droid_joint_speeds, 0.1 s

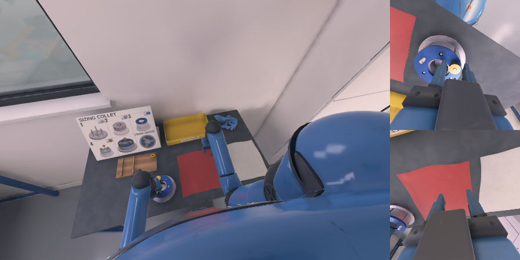R joints 7 1 110 0 -111 2, 430 -259 117, 0 1 -100, -15 -99 -1, 54. L joints -24 -13 116 0 -104 -147, 331 102 79, 0 0 -100, -15 99 0, 40. Torso joints 810. Base. Camera 97 -28 876, 54 -22 -81, -38 -92 0

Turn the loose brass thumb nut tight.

[0.00, 0.00, 0.00, 0.00, 0.00, 0.00, 0.43, 0.00, 0.00, 0.02, 0.00, -0.01, 0.43, 0.57, 0.000, 0.000, 0.000, 0.00]
